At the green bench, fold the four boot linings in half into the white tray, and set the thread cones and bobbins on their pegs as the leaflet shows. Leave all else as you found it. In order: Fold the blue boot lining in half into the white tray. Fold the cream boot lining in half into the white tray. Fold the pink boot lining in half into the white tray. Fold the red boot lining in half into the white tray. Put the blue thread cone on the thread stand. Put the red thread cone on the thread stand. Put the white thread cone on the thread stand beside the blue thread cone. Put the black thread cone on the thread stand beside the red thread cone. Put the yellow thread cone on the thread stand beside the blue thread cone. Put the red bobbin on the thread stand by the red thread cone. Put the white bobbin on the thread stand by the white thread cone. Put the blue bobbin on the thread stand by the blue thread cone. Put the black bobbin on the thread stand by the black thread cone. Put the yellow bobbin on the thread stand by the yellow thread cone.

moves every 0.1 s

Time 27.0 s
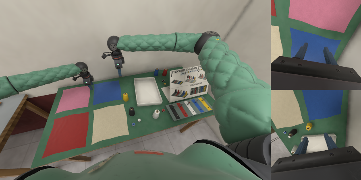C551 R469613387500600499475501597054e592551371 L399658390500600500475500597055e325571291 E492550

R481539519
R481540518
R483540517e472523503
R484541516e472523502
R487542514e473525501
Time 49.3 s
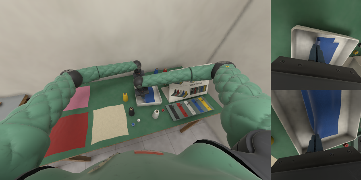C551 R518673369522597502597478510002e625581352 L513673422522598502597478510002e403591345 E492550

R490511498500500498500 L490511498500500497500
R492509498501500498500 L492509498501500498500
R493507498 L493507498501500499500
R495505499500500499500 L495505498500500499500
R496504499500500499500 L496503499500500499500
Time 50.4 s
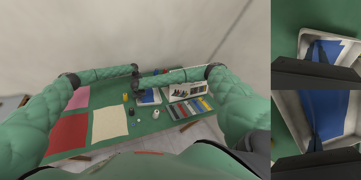C551 R514679368526597503596474510012e618585354 L509679422525597503596475510022e399594343 E492550

hold
hold
hold
L500498499
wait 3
R499497499 L499497499
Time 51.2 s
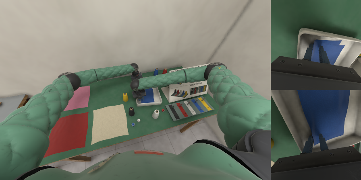C551 R514679368526597503596474510022e618585354 L509679422525597503596475510022e399595343 E492550

R499493499 L498493499
R498488499500500501500 L497488499500500501500
R496484499500500502500 L497483498500500502500
R496480499500500503500e503492501 L497479498500500503500
R496476498500500505500e506489500 L496475498499500505500
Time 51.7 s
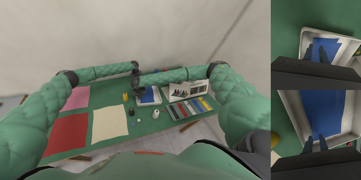C551 R512672368522598502597478510022e620582354 L508672422522598502597478510022e398591344 E492550

R496471498499500507500 L495471499499500507500
R496467499499500508500 L496466499499500509500e512476511
R496465498499500509500 L496465498499500509500e513474511
R496464499499500510500 L496463498499501510500
R496466499499500509500 L496466498499500509500
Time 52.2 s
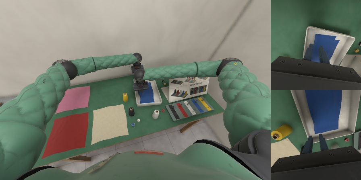C551 R511655368506600501599494510022e629576351 L506655421506600501599494509022e400577349 E492550

R496474499499500507500 L497473499499500507500
R497483498499500505500 L497483499499500505500
hold
hold
hold
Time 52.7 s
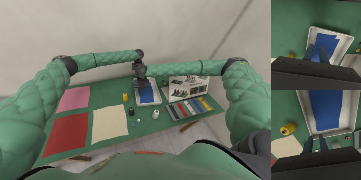C551 R510649368500600500599500510022e632574349 L505649422500600500600500510022e402572350 E492550

hold
R499498494500497500519 L491497493501496500519
R498498488500492500500 L481497486501492500500
R495497481501488499500 L470496477500488500500e472501491
R493496477501485499500e494498505 L464495471500485500500e465501487
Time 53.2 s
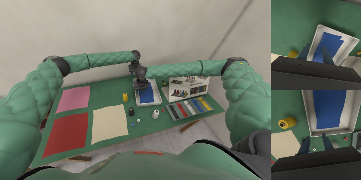C551 R508648362500600500597500523041e632573349 L496648415500600500597500523041e392571348 E492550

R492495476500483500500e494497505 L461495468500483500500e462502484
R493495477499482500500 L462496466500482500500e461503482
R493496479500482500500 L463496466499482500500e463504481
R493496480500483500500 L464496465499483500500e463503479
R492496480500483500500 L464496464499483500500e462502477
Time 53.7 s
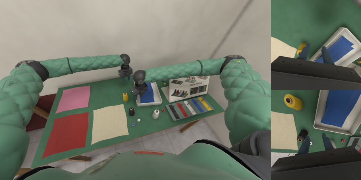C551 R505647352500600500585500553041e630572351 L477647397500600500585500553041e370570337 E492550

R491497482500483500500 L464497462500483500500e464503476
R490497482500483500500 L465498462500483500500e464503474
R489497483500483500500 L466497462499483500500
R489498484500483499500 L467498461499483500500
R489499485500483499500 L468499460499483500500
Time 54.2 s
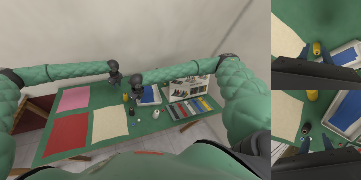C551 R500646343500600500563500578041e624571355 L459646377500600501563500577041e349571322 E492550

R488499485500483500500 L468499460500483500500
R487499486500483500500 L470499459500483500500
R486499486500483500500 L471500458499483500500e472500468
R486500487500483500500 L472500458499483500500
R485501487500482500500 L472500457500483500500
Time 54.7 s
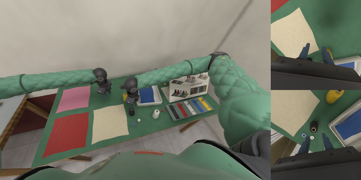C550 R494646337500600500538500592041e615572360 L444646358500600500538499592041e332571303 E492550

R484502488500483500500e479499510 L474502457500483501500
R483502488500483500500e478500510 L475503456499482501500
R483503489499483500500e477501509 L477503457499483500500
R482504488499483500500e476502509 L478503457500483500500
R480503488500483500500e474503509 L479504457500483500500
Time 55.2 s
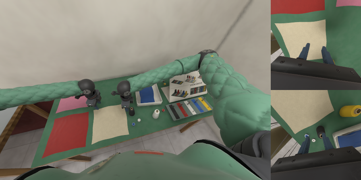C550 R484648331500600500507500600041e603571366 L430648335500600501507499600041e319571281 E492550

R479505488500483501500e472503508 L480506456499483500500
R480510489500484501500 L481510458499484500500
R481521490500485500500 L484520462500485500500
R484531492500487500500 L488530469500488500500
R491535495500493500500 L494535482499493501500
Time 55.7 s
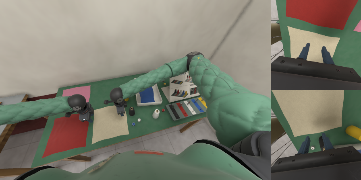C550 R473659326501600500476501597041e589576370 L421659314500600500477500597041e312573261 E492550

R498536498 L499536492e502512502
R501532500500499501500 L501532498500499500500
R501526499 L501526499
R501519498 L501519499
R500512498 L501512498
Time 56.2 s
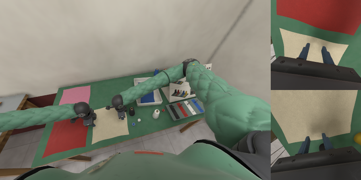C550 R473674326500600499475501597041e587586367 L420674313500600500475500597041e313579261 E492550

R501506499 L501506499
hold
R501499500
hold
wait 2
R502499499
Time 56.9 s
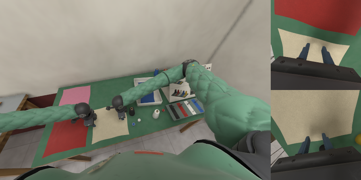C550 R473676326500600499475500597041e587587367 L420676313500600500475500597041e313580261 E492550

R503499499 L502499500
hold
hold
hold
R500504500 L502503498
